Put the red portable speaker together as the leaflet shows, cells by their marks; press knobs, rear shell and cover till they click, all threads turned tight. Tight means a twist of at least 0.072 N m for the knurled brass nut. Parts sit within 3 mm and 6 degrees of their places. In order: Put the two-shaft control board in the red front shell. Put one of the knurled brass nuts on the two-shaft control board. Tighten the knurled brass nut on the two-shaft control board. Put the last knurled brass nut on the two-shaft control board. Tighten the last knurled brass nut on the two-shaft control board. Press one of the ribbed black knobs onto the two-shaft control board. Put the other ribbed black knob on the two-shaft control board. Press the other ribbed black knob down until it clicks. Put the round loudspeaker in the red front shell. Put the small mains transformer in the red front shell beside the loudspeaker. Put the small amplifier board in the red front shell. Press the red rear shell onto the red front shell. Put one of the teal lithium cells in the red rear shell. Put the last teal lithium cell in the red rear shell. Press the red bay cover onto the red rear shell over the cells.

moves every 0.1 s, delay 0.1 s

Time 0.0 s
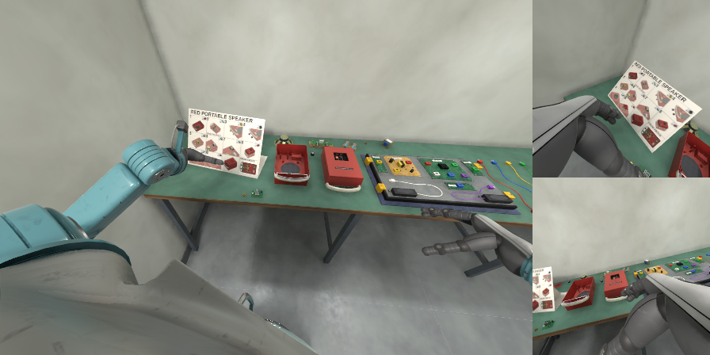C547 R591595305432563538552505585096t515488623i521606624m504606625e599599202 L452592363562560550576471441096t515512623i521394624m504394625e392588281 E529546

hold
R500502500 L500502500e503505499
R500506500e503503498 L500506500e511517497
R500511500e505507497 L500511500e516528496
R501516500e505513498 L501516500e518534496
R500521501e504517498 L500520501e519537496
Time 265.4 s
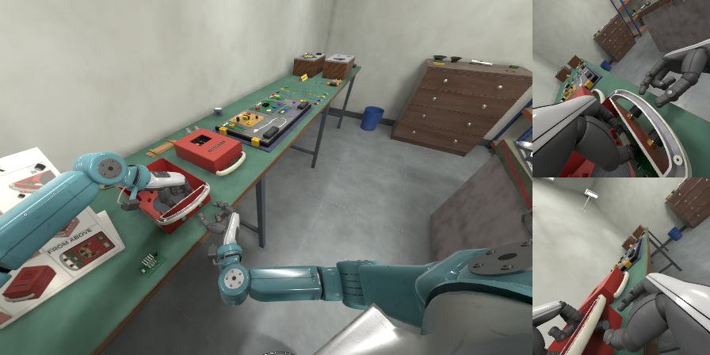C543 R456609336417500556556507582022t515521624i515573626m507544574e551610288 L433608343499600501436500423009t516471624i515437624m506455562e400563256 E471543

Rt547535487i501545491m497522542
Rt549554470i508558479m497573547
Rt524563457i509550474m499604517
Rt496553460i509526482m501584491
Rt487532475i505509491
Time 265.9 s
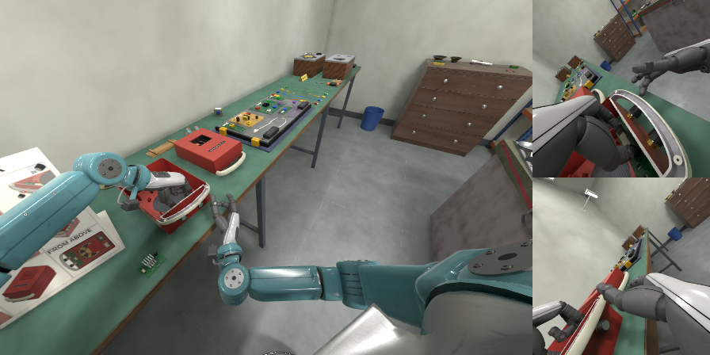C543 R455609336417500556556507582034t572571599i521631609m503607627e551610289 L433608343499600501436500423009t516471624i515437624m506455562e400563256 E471543

Rt494510491i502501498m500511491
Rt499495504i496483515m499487509
Rt495480513i491450527m499436516
Rt483467513i492420524m501402487
Rt470458504i496426510m502416460
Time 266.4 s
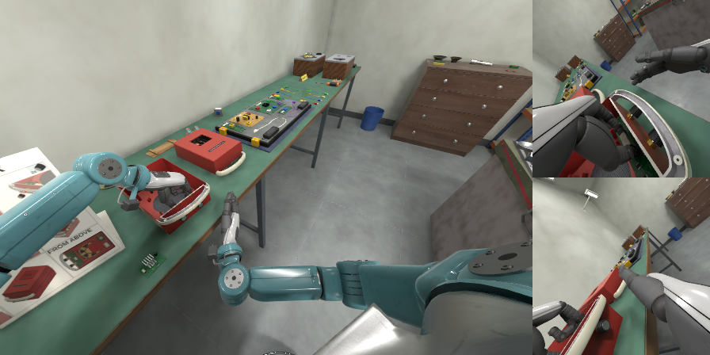C543 R456609336417500556556507582016t560594582i521624615m504627621e551610289 L433608343499600501436500423009t516471624i515437624m506455562e400563256 E471543

Rt469462494m502458454
Rt479475492
Rt488486497
Rt494497497m500500495
R498502502t497498498i500498499
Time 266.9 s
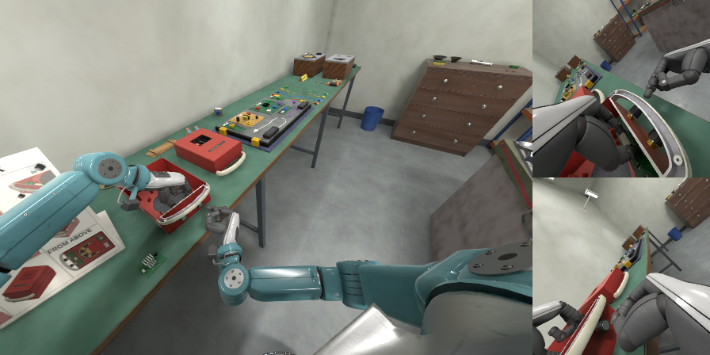C543 R456609336417500556556507582000t524547583i517551626m506543578e551610289 L433608343499600501436500423009t516471624i515437624m506455562e400563256 E471543

R494502503i500498499
R491502504
R490502505t499499499i500499500
R491502505
R493502506
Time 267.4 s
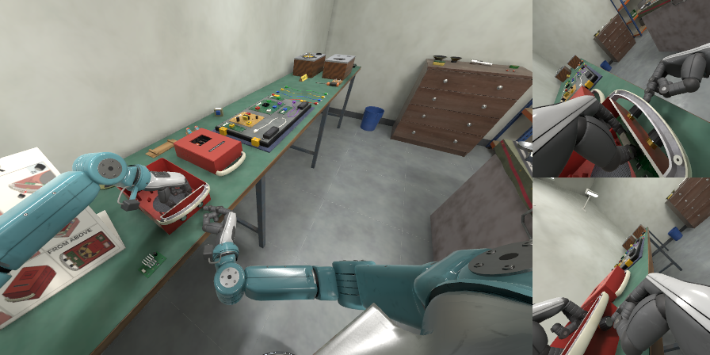C543 R453609337417500556556507582000t521545581i517549625m506544575e548610289 L433608343499600501436500423009t516471624i515437624m506455562e400563256 E471543

R496501505
R498501503
hold
hold
R498502503
R496502504
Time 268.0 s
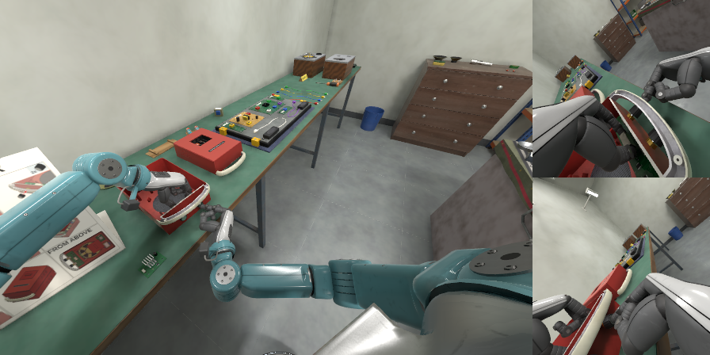C543 R451609338417500556556507582000t521544580i517548625m506544575e546610289 L433608343499600501436500423009t516471624i515437624m506455562e400563256 E471543

R495502504e496497504
R495502505
R493502506
R491501506
R490501507i500503501
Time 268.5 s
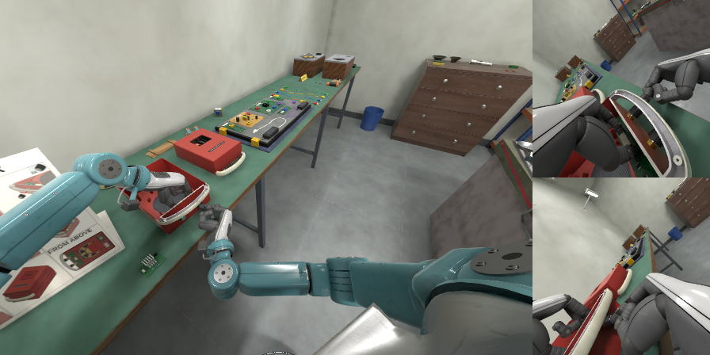C543 R449609339418500557557507582000t521544580i518545624m506544575e544609290 L432608343499600501437500423009t516471624i515437624m506455562e400563257 E471543

R488502508i499504501
R487502508
R488502508i499504502
R488502508i499506502
hold
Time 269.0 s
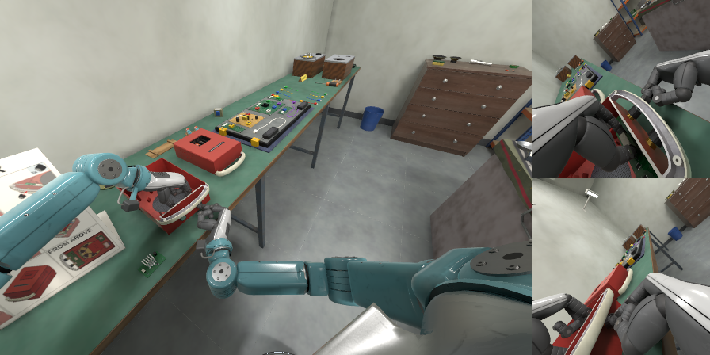C543 R449610340418499557557507582000t521543581i518542622m506544575e543609290 L432608343499600501437500423009t515470624i515437624m506455562e400563257 E471543

Ri498509503
Ri498511504
Ri498512505
R485501506i498512505
R485501507i498513505
R484501508i497513505
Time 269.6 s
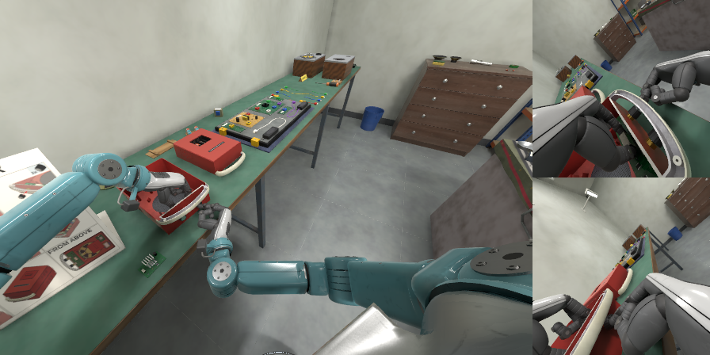C543 R449610340418499557557507582000t521544580i518541622m506544575e543609290 L432608343499600501437500422009t515470624i515437624m506455562e399563257 E471543

R484501509i497515505
Ri497516505
Ri497517505
L503522497
Ri497518505
Ri497519505
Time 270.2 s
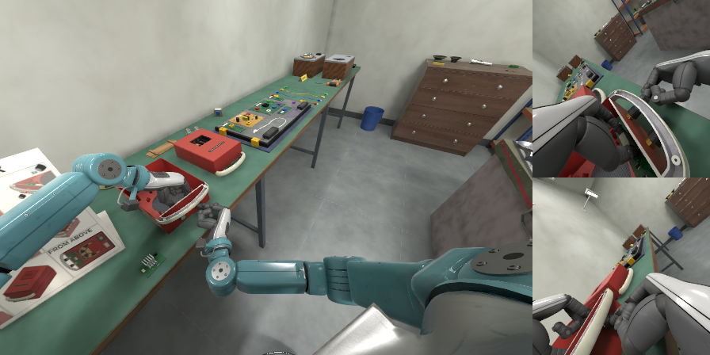C543 R448609340418499557557507582000t521544580i518542623m506544575e542609291 L431608343499600501437500422009t515470624i515436624m506455562e400563257 E471543

R484502509i496521505
R484502510i497520505
R484502511 L504523497
R484502512i496520505
R484502511
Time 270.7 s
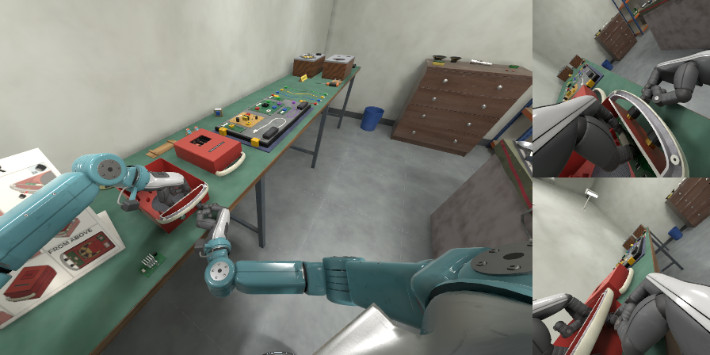C543 R447609341418499557557507582000t521544580i518544623m506544575e542609291 L431608344499600502437501422009t515470624i515436624m506455562e399563257 E471543

Ri496522505
hold
Ri496523505
Ri496525505
R486502510i496525505
